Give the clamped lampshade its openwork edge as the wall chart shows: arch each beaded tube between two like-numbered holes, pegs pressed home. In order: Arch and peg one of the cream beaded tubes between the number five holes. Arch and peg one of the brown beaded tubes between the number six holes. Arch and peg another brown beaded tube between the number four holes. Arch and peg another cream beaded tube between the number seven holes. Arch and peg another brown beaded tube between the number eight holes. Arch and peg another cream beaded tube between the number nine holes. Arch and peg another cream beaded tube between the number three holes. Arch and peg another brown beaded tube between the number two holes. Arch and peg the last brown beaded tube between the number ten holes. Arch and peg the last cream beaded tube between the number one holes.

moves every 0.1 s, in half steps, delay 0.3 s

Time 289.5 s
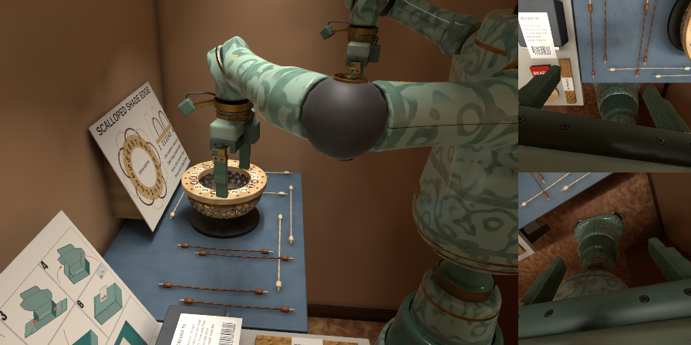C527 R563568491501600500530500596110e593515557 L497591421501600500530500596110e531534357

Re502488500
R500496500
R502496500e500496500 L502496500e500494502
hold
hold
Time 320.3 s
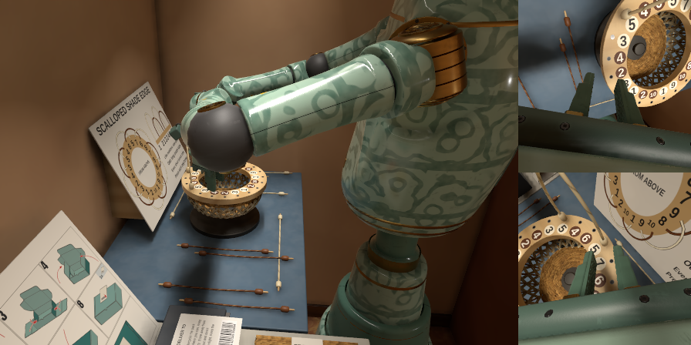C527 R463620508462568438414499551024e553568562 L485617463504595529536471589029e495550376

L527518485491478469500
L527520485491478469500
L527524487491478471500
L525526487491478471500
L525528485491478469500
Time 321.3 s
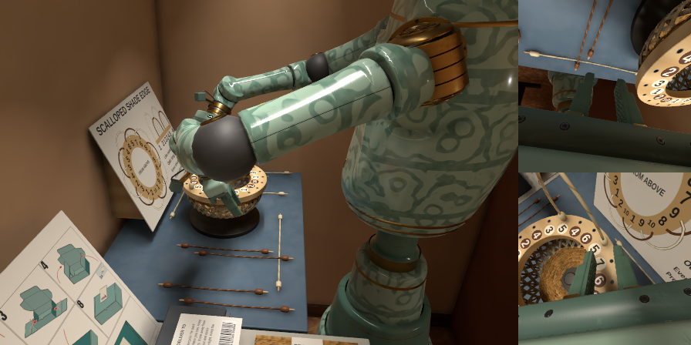C527 R463620508462568438414499551024e553568562 L499630455547585523483483597029e496557379

L525568491493482475500
L524568495494486481500
L520560500497492490500
L512542501498496498500
L506520499
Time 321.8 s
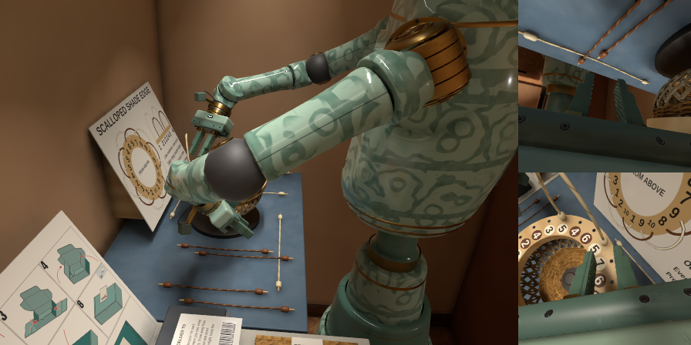C527 R463620508462568438414499551024e553568562 L505645453564572527463498593029e501569384

hold
hold
L509502505
L519508508
L527512511
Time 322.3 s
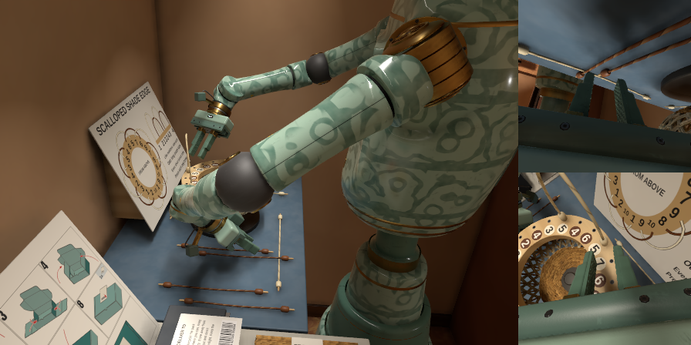C527 R463620508462568438414499551024e553568562 L507652453565571528460500592029e502572386

L532514515
L530518513500498500500
L523518510
L515516504
L506512501
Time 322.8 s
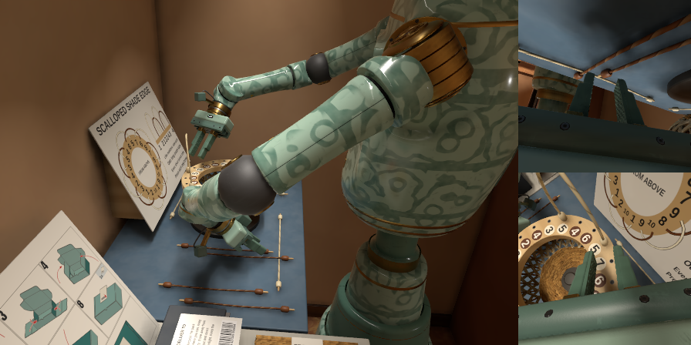C527 R463620508462568438414499551024e553568562 L513655456565571528460500592029e504575387

hold
hold
hold
L500502500502500500472
hold
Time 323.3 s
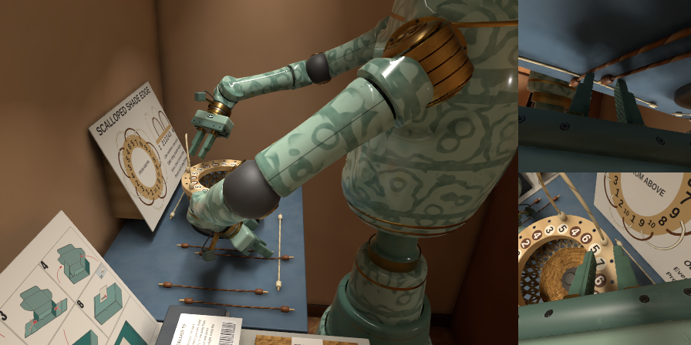C527 R463620508462568438414499551024e553568562 L516658457565571529459501591029e505576388

hold
hold
L500498500498500502500
L500490500498500504500
L498482500497500508500
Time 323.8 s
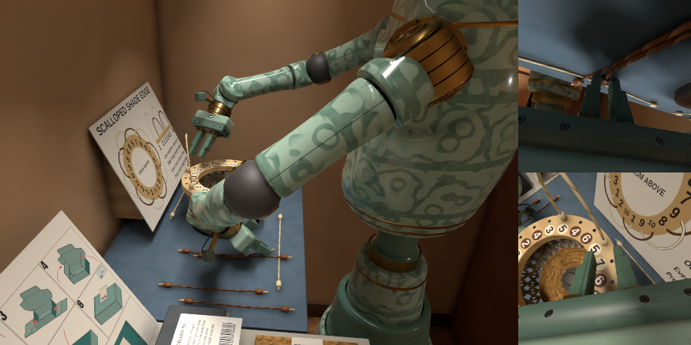C527 R463620508462568438414499551024e553568562 L515658457565570529459500591012e505577388

L498474498495500513500
L496470498492500517500
L494464499490500521500e476454486
L492462497489500525500
L492460497487500530500
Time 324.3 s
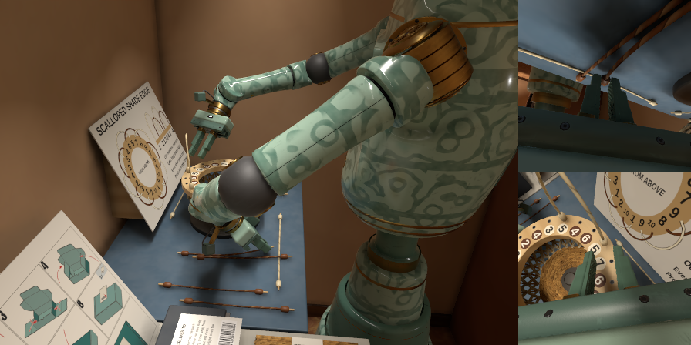C527 R463620508462568438414499551024e553568562 L515654456559576527459500591012e502571384

L491460495487502532500
L491456495487504530500
R503494494502500504500 L491452491489508525500
R510484483507500509500 L493448487490514521500
R517472470514500517500e511480527 L494444485492518517500
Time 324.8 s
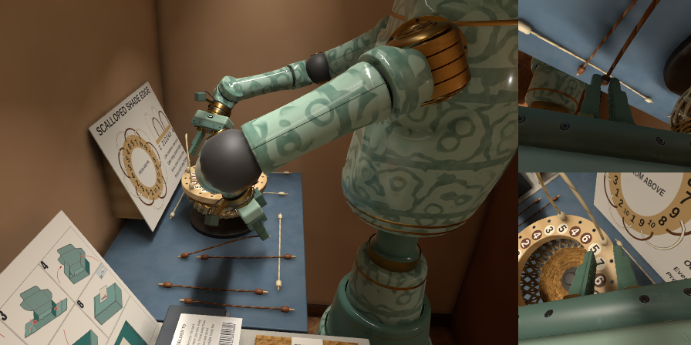C527 R463620508462568438414499551024e553567562 L513644455537591517460499592012e496558382

R524462457519500524500e511474531 L496438482495524513500
R527458451519498528500 L498434478497528508500
R529456449519498530500 L497428474498534502500
R527454451522498532500 L497426472498536500500
R527456451521500530500 L499426474498536500500
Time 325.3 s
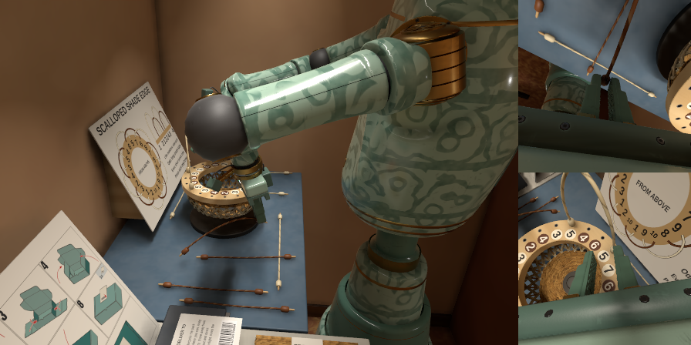C527 R467614501452569445416481550024e556563568 L511629451522597507475499597012e492545380

R527456451521500530500 L497424474498538500500
R525454451521500530500 L497424474498538498500
R525454453521500530500 L497424472498538498500
R525454451521500530500 L497424472500538498500
R527456451521502530500 L499426474500536498500
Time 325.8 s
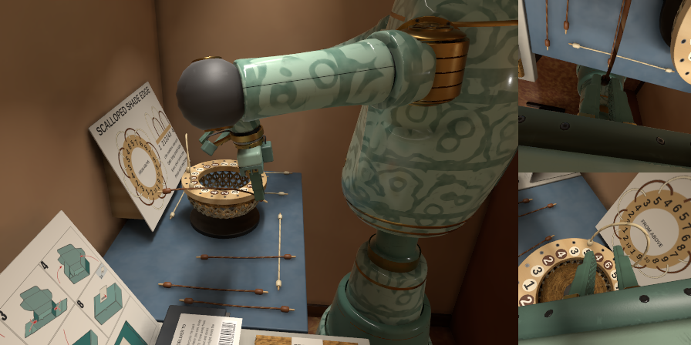C527 R474602487435563457425449541024e558567566 L510609444521598499508500600012e492532375

R527456451519502530500 L497430476498534500500
R527454453519500530500 L498438478498532500500
R527454453521500530500 L498448482500528498500
R525458455519500526540 L498458486500522498500
R520468464514500521540 L499468488500516498500
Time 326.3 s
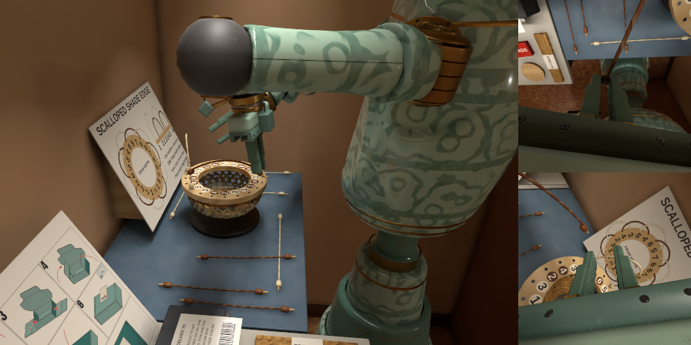C527 R481590474419549468442423529024e555575557 L508590437518598492540500592012e495520370

R514478476510500515540 L499478494500510500500
R507490489505500506521 L502490498
hold
R500500500500500500500
hold
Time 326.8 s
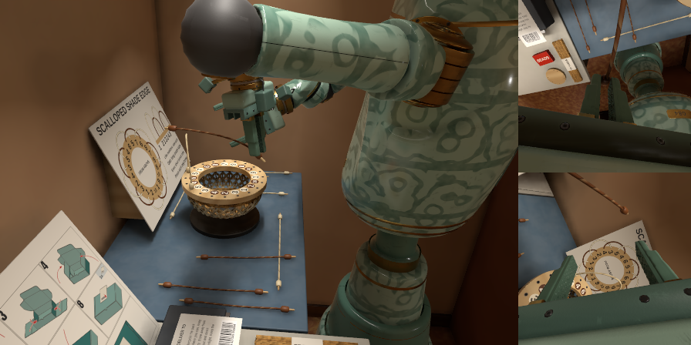C527 R486582465411536474459410516086e552579548 L508581433517598489554500584012e496516368

hold
hold
hold
hold
hold
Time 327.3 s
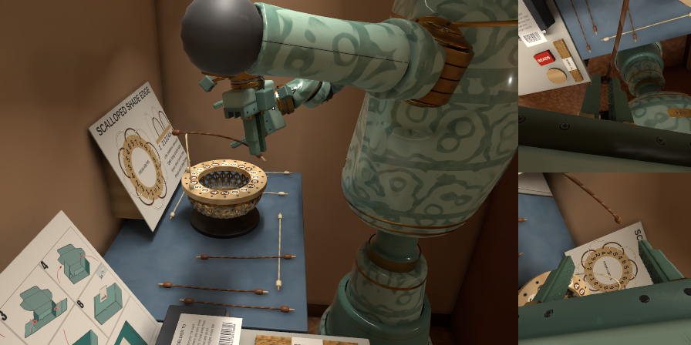C527 R486582464411537474458411516085e552579548 L508581433517598489554500584012e496516368

hold
hold
hold
hold
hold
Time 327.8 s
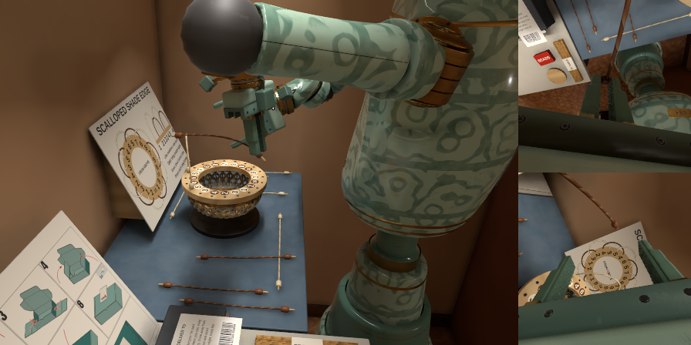C527 R486582464411537474458411516085e552579548 L508581433517598489554500584012e496516368

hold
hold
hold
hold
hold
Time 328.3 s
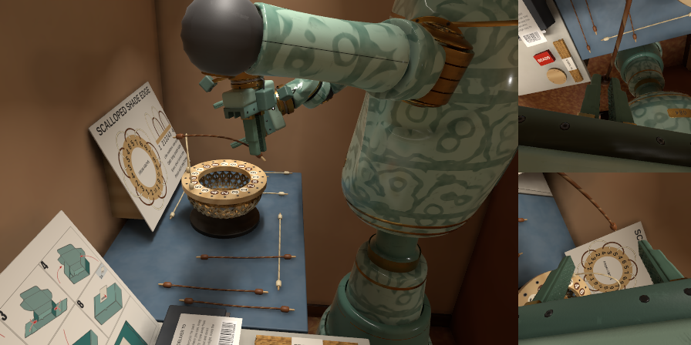C527 R486582464411537474458411516085e552579548 L508581433518598489554500584012e496516368

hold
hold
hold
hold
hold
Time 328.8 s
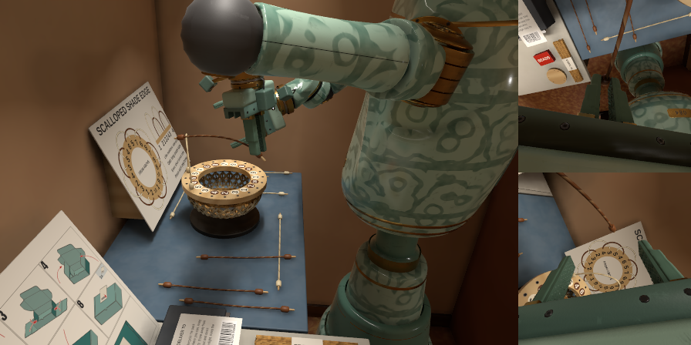C527 R486582464411537474458411516085e552579548 L508581433517598489554500584012e496516368

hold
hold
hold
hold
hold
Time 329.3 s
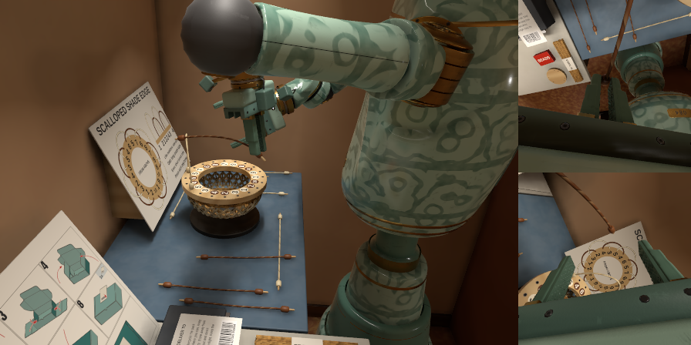C527 R486582464411537474458411516085e552579548 L508581433517598489554500584012e496516368

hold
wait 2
R483500496508496499460e482480500
R465504490516492498460e467466495
R448508484524488497460
R442510480530484497481
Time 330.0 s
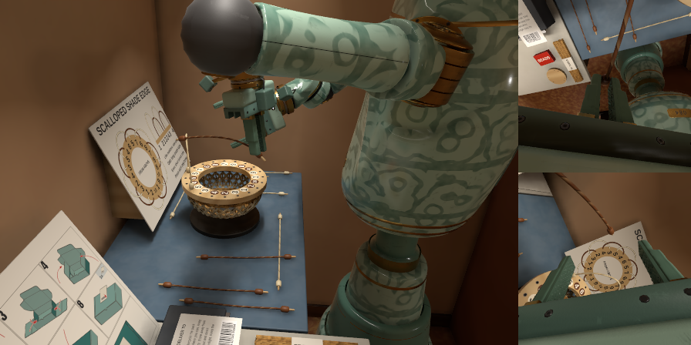C527 R486582464411537474458410516085e551577548 L508581433517598489554500584012e496516368

R446506482528484497500
R458504486520488498500
R479502494512494499500
R496500498
hold
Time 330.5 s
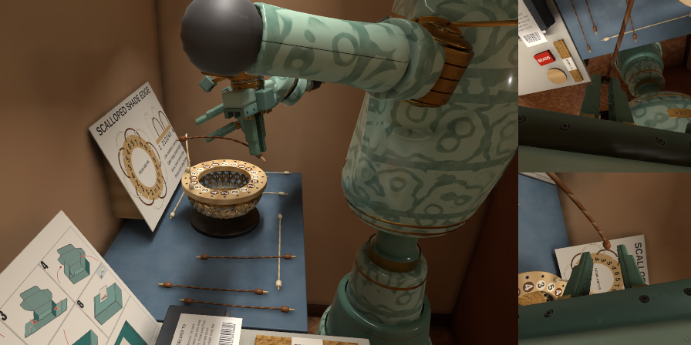C527 R472584460415545473456411490034e540566544 L508581433517598489554500584012e496516368

hold
hold
R496504498
R488508497500502498500
R481512496
